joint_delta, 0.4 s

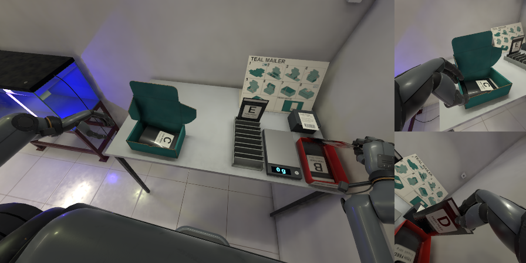R joints -26 31 8 119 -18 -16 38, 514 -454 1018, 69 -28 -67, 70 5 71, 0, tips 17 42 123, 24 55 124, 6 53 124, -13 50 121. L joints -50 60 38 124 104 -42 -4, 395 441 1003, 18 -49 -85, -98 -5 -18, 40, tips 17 -19 123, 26 -75 125, 6 -75 124, -15 -75 121. Torso joints 717. Base. Camera 123 17 1464, 59 14 -79, 23 -97 0

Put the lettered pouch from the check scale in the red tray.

R537228599379439824397500t506536479i498478489m500489494r500495498 L500500500501499501501501t500500500i500500500m500500500r500500500 B500500500
